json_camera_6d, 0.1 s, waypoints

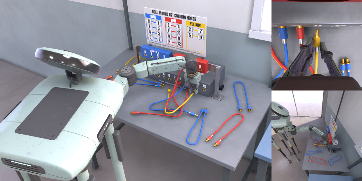R 361 0 1847, 22 67 71, 80 29 -52, 16. Base. Camera 1210, -11 -79 -60
{"arm": {"position": [0.361, 0.000, 1.847], "rotation": [0.552, -0.684, 0.477, 0.805, 0.286, -0.520], "gripper": 0.016}, "base": [0.000, 0.000, 0.000]}

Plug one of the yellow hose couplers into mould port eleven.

{"arm": {"position": [0.371, -0.008, 1.858], "rotation": [0.546, -0.687, 0.479, 0.808, 0.280, -0.519], "gripper": 0.000}, "base": [0.000, 0.000, 0.000]}
